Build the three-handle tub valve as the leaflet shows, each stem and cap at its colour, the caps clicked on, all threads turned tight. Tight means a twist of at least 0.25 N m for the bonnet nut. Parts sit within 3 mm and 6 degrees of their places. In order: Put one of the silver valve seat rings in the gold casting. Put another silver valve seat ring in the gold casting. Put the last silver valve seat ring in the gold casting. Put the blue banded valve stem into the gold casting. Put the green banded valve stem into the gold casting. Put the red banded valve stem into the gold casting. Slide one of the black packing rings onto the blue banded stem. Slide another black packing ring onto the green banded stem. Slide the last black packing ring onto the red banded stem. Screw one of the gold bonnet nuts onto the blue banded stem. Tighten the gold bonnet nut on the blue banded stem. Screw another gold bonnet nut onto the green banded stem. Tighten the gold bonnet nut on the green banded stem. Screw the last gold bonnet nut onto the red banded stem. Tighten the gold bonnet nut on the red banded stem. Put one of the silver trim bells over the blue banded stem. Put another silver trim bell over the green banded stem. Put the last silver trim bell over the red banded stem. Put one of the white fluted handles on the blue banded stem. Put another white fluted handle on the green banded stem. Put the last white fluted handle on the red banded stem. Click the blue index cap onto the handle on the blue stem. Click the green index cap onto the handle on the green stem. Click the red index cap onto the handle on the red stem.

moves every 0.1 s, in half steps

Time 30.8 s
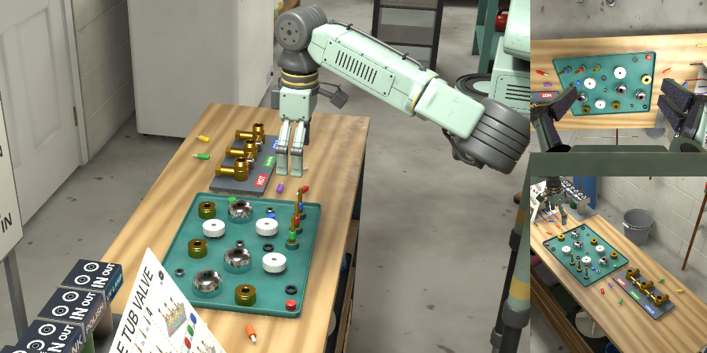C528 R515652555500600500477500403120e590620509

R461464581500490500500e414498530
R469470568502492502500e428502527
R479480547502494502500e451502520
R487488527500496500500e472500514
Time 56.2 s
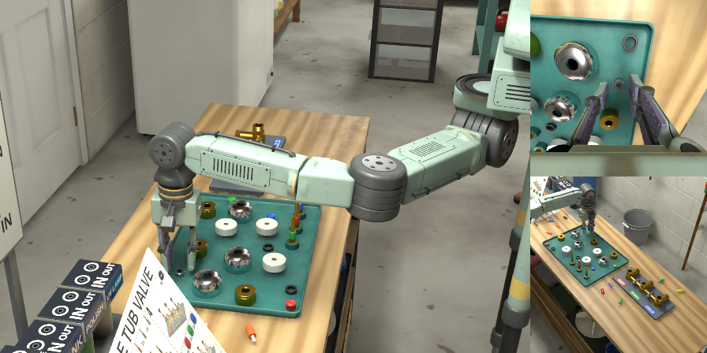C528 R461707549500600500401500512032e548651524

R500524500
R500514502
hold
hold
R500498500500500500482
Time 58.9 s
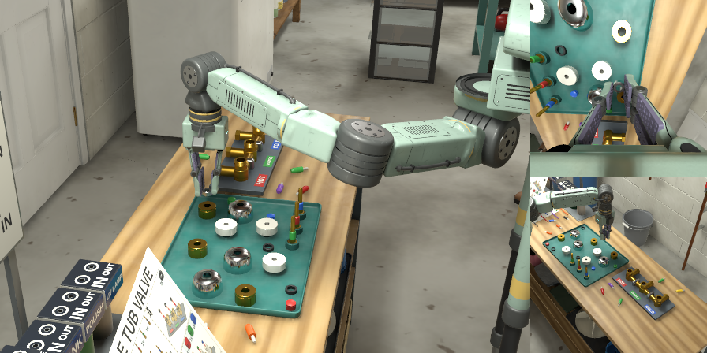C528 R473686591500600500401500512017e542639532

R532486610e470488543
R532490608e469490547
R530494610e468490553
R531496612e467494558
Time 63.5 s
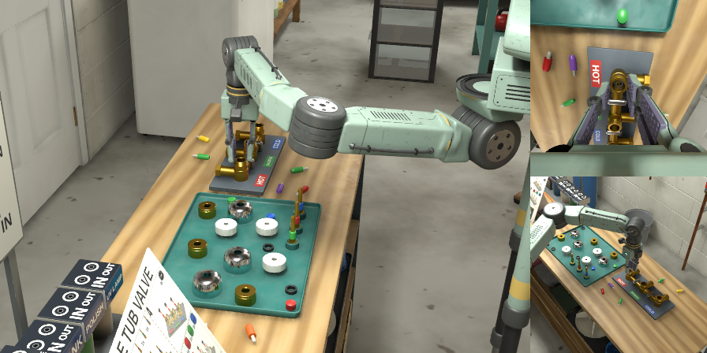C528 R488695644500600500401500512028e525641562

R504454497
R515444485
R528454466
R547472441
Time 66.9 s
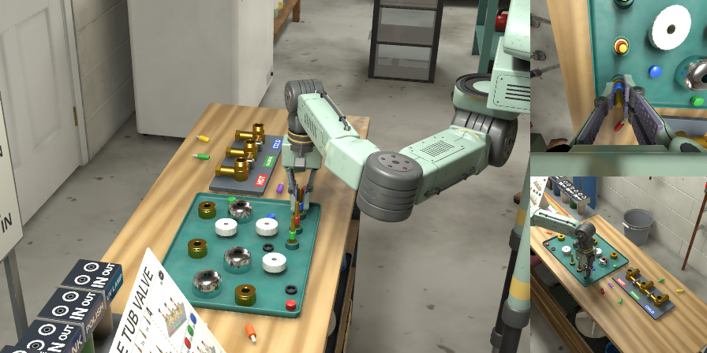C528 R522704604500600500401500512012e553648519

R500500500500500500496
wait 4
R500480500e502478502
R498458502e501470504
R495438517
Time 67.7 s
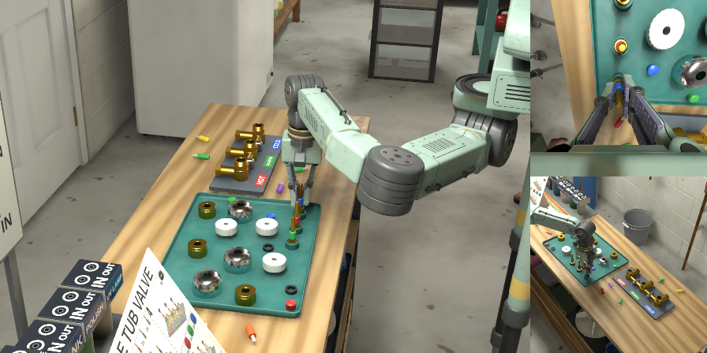C528 R522700604500600500401500512012e553645520

R491434536
R483442567
R477460586e436464578
R475468599e434466589
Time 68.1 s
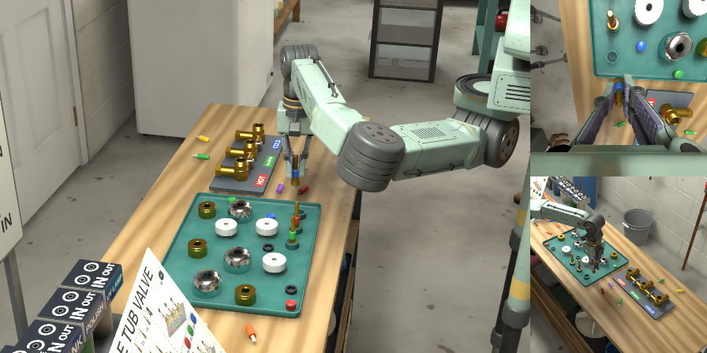C528 R519689614500600500401500512012e544638531

R474472601e441472592
R474474603e446478595
R472480606e452482595
R474484603e458486596
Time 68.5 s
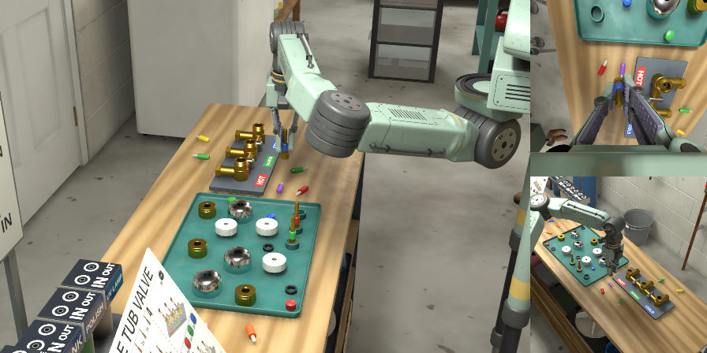C528 R513683638501600500401501512012e532633551

R472490604e465488599
R472494604
R472498604
R472500604
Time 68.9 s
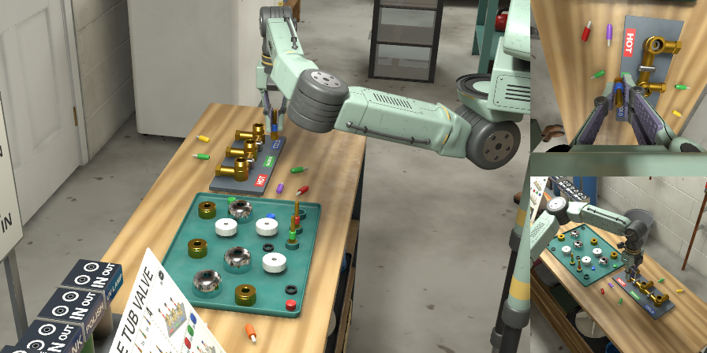C528 R507682660501600500401501512012e525631572

R472504604e487502605
R472504604e495502605
R472502602e501504606
R474506593e505508597
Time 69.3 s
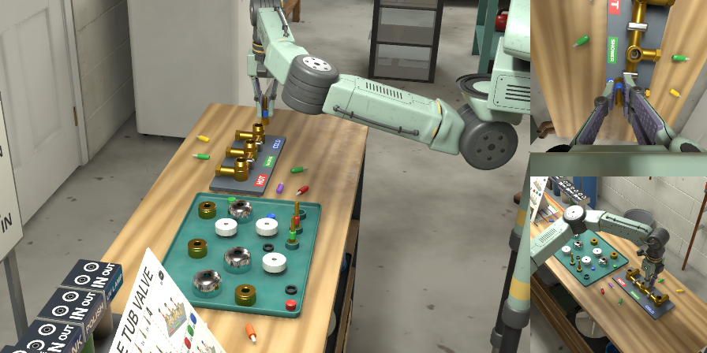C528 R502682682501600499401501512012e524632595

R477508580
R486518550
R491526524
R495520507
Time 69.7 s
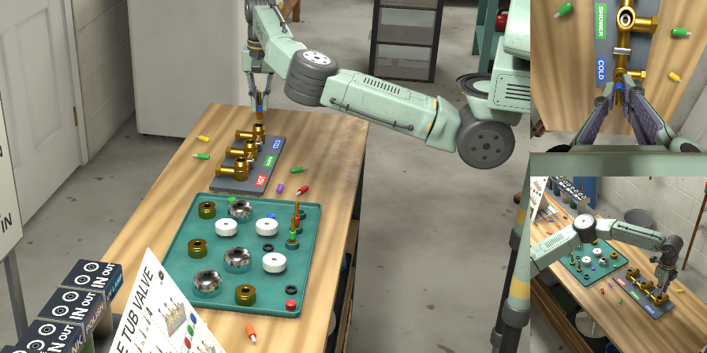C528 R499686694500600500401500512012e525635608

R498508500
hold
hold
hold
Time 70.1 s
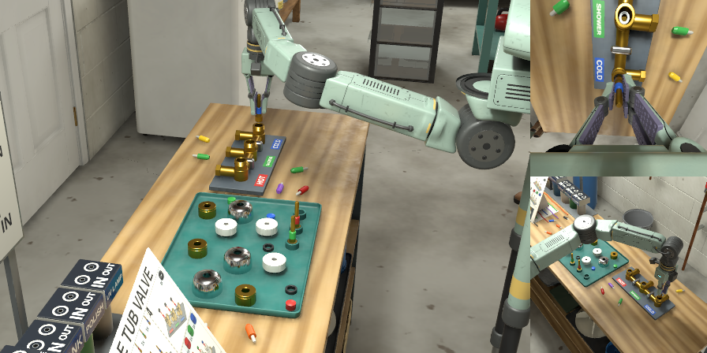C528 R498687694500600500401500512012e524636608

R498510498
R498518498
R500522498
R500518500
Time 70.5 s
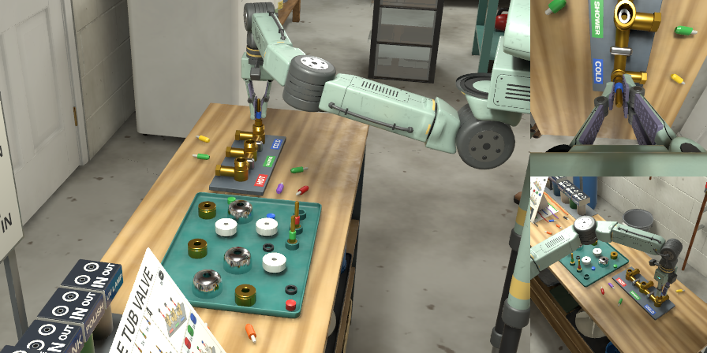C528 R498690694500600500401500512012e524637608

R500516500
R500514500
R500510500
hold
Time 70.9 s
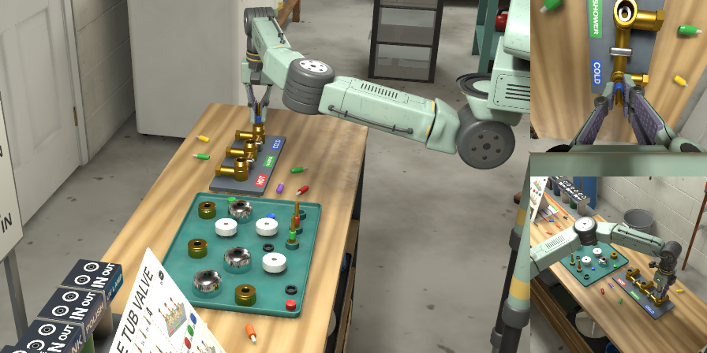C528 R498693694500600500401500512012e524639607

R500500500
hold
R500500500500500500513
hold
hold
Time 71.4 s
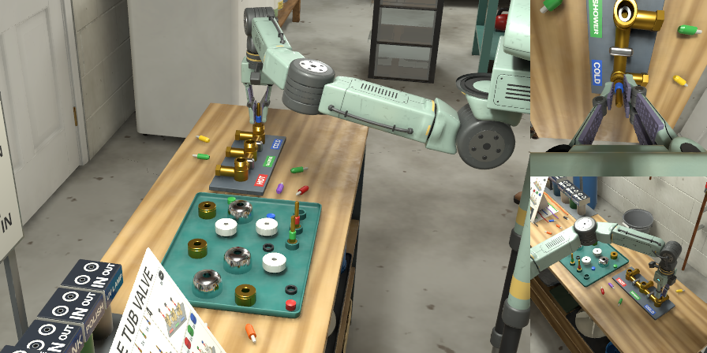C528 R498693694500600500401500512016e524639607

hold
hold
hold
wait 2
R500478500
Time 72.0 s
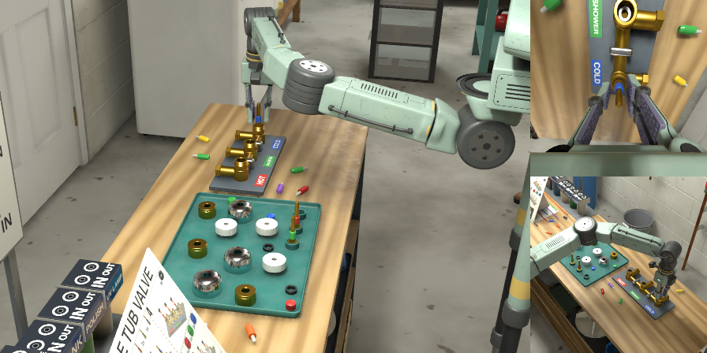C528 R498692694500600500401500512025e524639607

R500454500500500500503e507472505
R500426500500500500503e512458508
R501414494e513456505
R503426477e507464484
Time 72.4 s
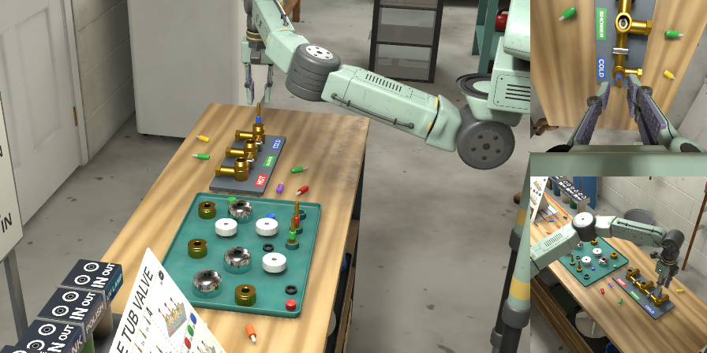C528 R498679693500600500401500512028e526632608

R507450454e499474455
R511476422e492482422
R515492401e493490395
R517502391e497496386
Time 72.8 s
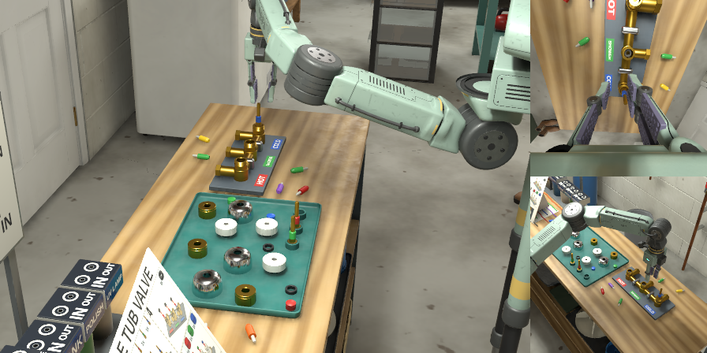C528 R501672676499600501401499512028e525628593

R518502388e504498387
R519502390e511500394
R517502391e518502396
R516502387e524504395
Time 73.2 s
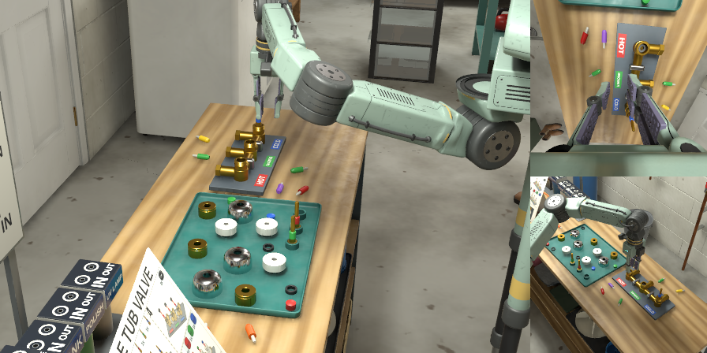C528 R504672653499600501401499512028e527627569

R518500388e530504398
R518504388
R518506388
R516510387e548516403
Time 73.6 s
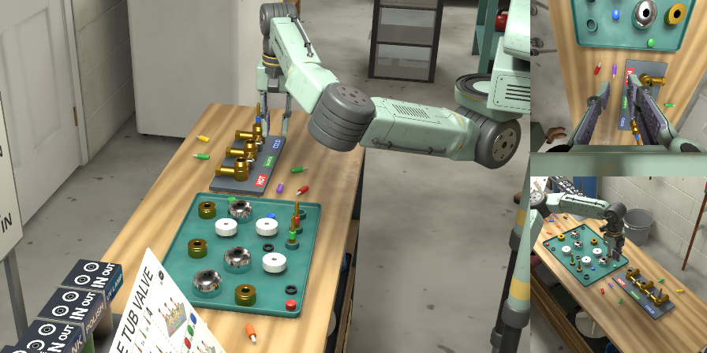C528 R508673630499600501401499512028e535630548

R517512391e553516410
R517516392e558522413
R516520389e566522413
R517522391e579500419
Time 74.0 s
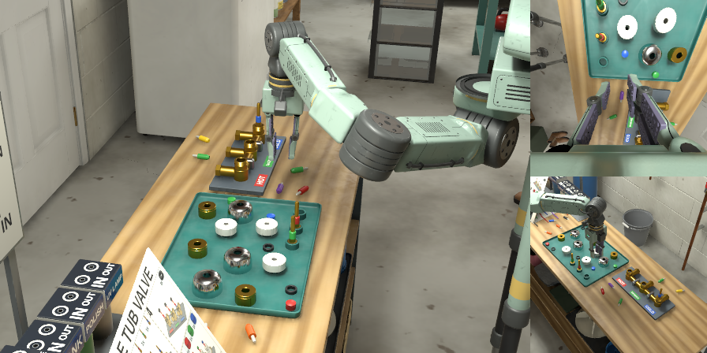C528 R512677607500600501401500512028e547634528

R517522391e585496426
R517522392e584514430
R517524392e581528437
R515528401e573532448
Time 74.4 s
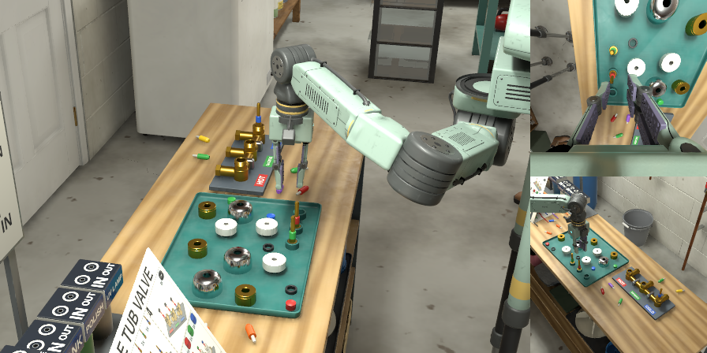C528 R515681587500600501401500512028e565636513

R512530416e565530458
R510534447
R503534477
R501522494
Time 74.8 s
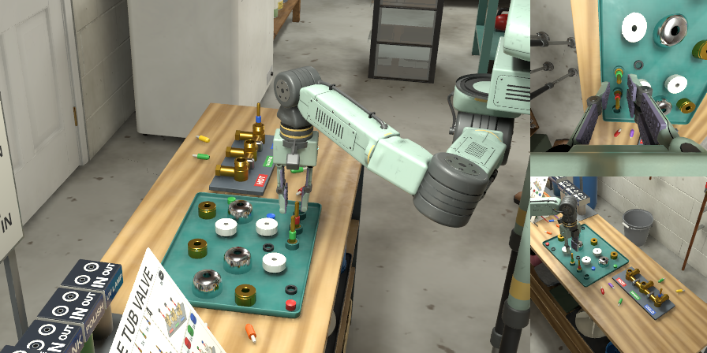C528 R517688575500600500401500512028e575642507

hold
hold
hold
hold
R500522500
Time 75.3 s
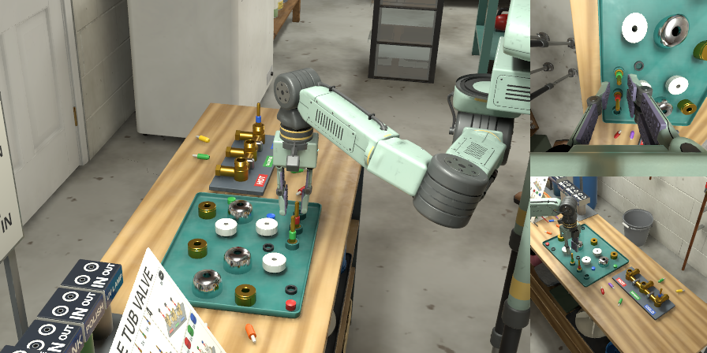C528 R517689575500600500401500512028e575643507

R500544500
R500558500
R500560500e502522498
R500552500e502520498
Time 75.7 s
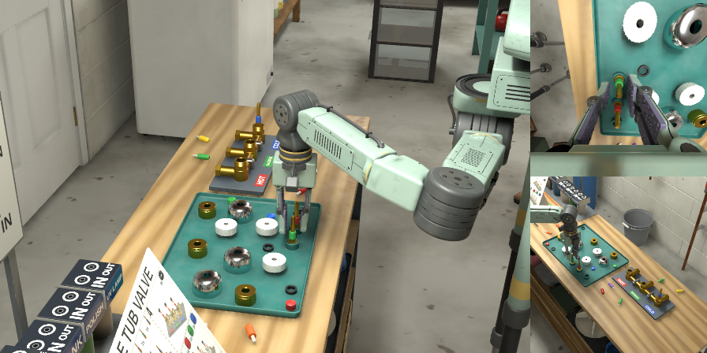C528 R517700575500600500401500512028e575648506

R500536500e502518498
R500518500e500510500
R500506500
hold
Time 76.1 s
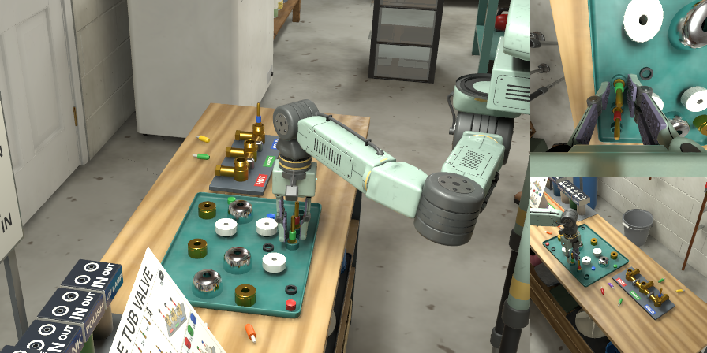C528 R517704575500600500401500512028e575650506

R500500500500500500481
hold
hold
hold
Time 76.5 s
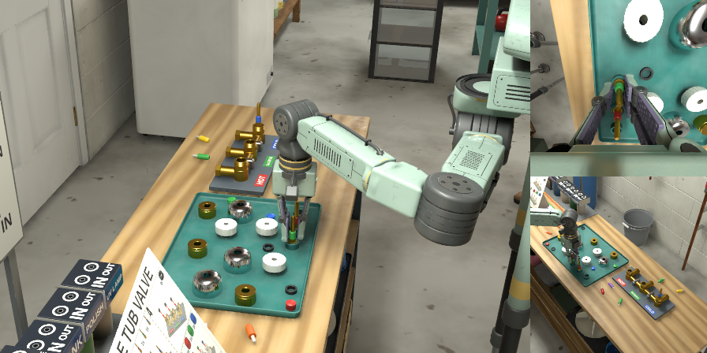C528 R517705575500600500401500512018e575651506

hold
hold
hold
R500500500500500500496
hold
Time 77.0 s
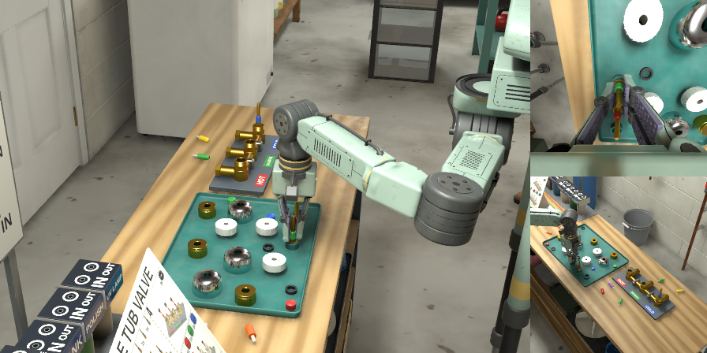C528 R517705575500600500401500512012e575650506

hold
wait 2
R500476500
R500450500
R500422500
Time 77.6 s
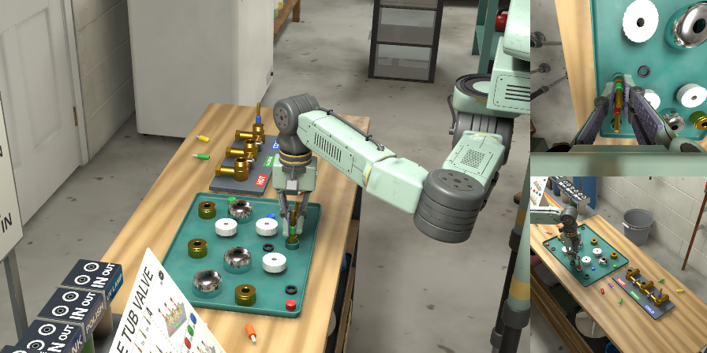C528 R517700575500600500401500512012e575648506

R498404502e496448509
R498404511e493430516
R495418526e490418522
R487448556e466430535
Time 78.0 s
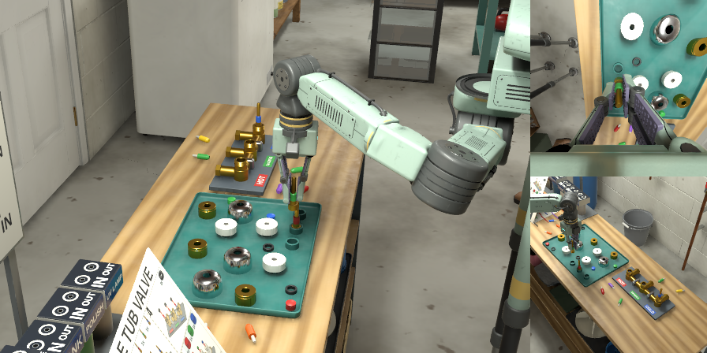C528 R516681577500600500401500512012e574635509

R478476584e438454547
R474498603e420474557
R473504608e411494563
R473504610500500502500e412502569
